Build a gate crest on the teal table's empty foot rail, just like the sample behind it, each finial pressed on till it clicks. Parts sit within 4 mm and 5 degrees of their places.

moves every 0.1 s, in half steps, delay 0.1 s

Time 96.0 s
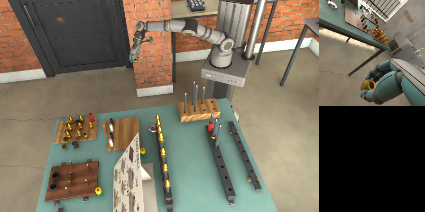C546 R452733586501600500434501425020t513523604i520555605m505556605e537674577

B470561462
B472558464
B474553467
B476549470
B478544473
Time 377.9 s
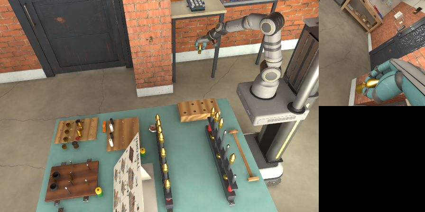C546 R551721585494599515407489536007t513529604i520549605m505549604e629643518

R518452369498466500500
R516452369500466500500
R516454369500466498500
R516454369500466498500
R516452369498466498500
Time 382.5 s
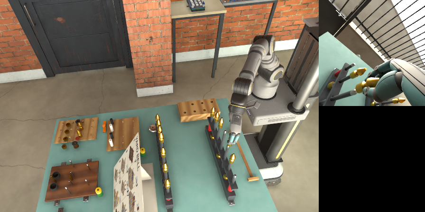C546 R557697393485599493478490403006t512530604i520550605m505548603e606653491

hold
R494502503499500496500t503510497i499492497m500498499
R491504505497500494500t503514494i498490496m500496498
R489508507497500492500m500495497
R493512507497500494500t504515495i498488496m500495499
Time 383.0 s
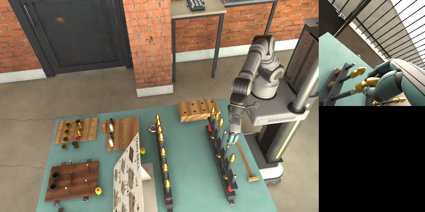C546 R556698394487599492478490403004t512531603i520550605m505546603e604654491

R497518504t504517493i498487495m500495498
R499524504t504520492i497486495m500495498
R500530502t503516494i497489496m500497498
R500534502t502508497i498492497m499500500
R500536502t502504499i499494498m500503501
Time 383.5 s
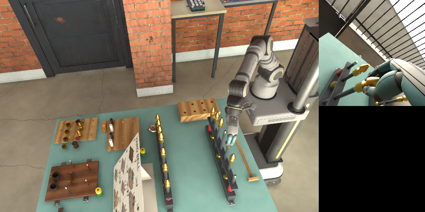C546 R555703394489599491478489403003t512531603i520551605m505544603e603654492

R502538502t502503499i499495498m500504502
R500544502t502504499i499494498m500503502
R500546500t501503500i500495499
hold
hold
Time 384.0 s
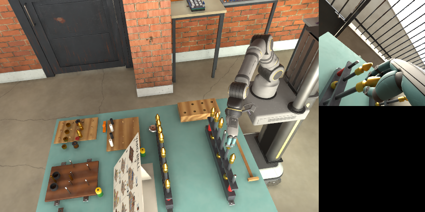C546 R556704394487599489478487403004t512532603i521552605m504546602e604654492

R496536499
R496526501
R496508499
R496490499t501501500
R498480500
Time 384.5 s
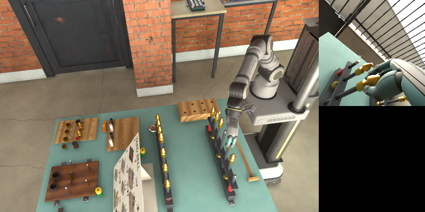C546 R556704394488599490478488403004t513533603i521553606m504547604e604654492

R498476502m501500500
R500478502t501506498
hold
R500492502t501507497m500498499
Rt502508497i498494498
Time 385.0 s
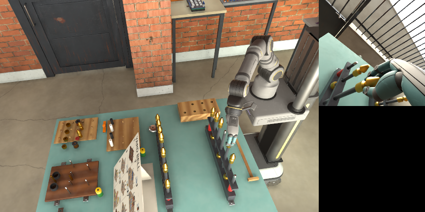C546 R556701394489599491478489403006t512531604i521551606m505547604e604654491

Rt501507498i498495499m500499500
Rt502510497i498493498m500498499
R499502504t502512496m500497499
R499508504t501510497i499492498
R497512504t501508497i499493498m500498499
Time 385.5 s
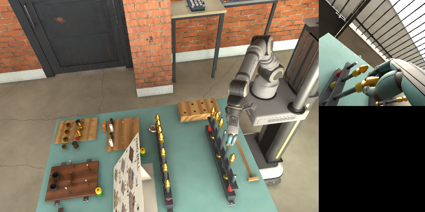C546 R556701394489599491478489403005t513532603i520552606m505547604e604654492

R498512502t501506498i499494498m500499500
R498508502t501504499i499495499m500501500
R500504502t500503499i499496499m500501501
Rt500502500m500502501
Rt500501500i499497499
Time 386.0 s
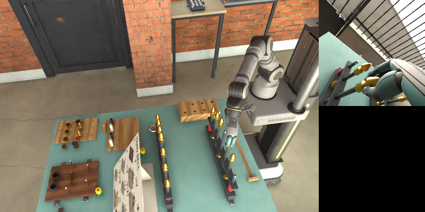C546 R555703394489599491478489403006t512530604i521552606m505547604e603654492

hold
Rt501501500i500498500
Rt500501500i500499500m500499500
Rt501500500i500501500m500500499
Rt500499500i500501500m500501500
R500500502t500498500i500502500m500502500
Rt500497500i500503500m500503500
Rt500494500i500506499m500506500
Rt501489500i499509499m500511500
Rt501491500m500510501
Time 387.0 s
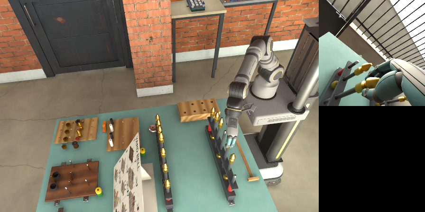C546 R556703394489599491478489403018t512524604i521557606m506553605e604654492

hold
Ri500501500
hold
R497496504m500501500
R497484504
R499464504
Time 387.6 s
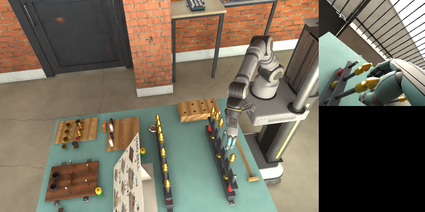C546 R555703394489599491478489403033t512517604i520562605m506562605e604654492

R500434502
R500408502
R500402502
R500414502
R500444502
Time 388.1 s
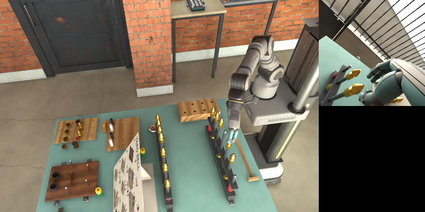C546 R556688394489599491478489403033t512517604i520562605m506562605e605654490

hold
hold
hold
hold
B500499502
B499494510
